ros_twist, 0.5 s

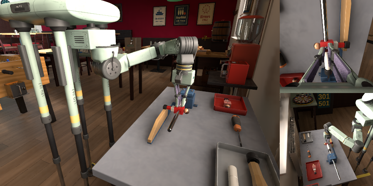R 598 20 879, 0 -1 -100, -100 8 0, 8. Base. Camera 700 -638 1177, -39 85 -36, 91 41 -1

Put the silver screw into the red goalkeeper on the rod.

twist: {linear: {x: 0.010, y: -0.009, z: 0.000}, angular: {x: 0.01, y: -0.01, z: -2.23}}
gripper: {position: 0.005}
cmd_vel: {linear: {x: 0.000, y: 0.000}, angular: {z: 0.000}}
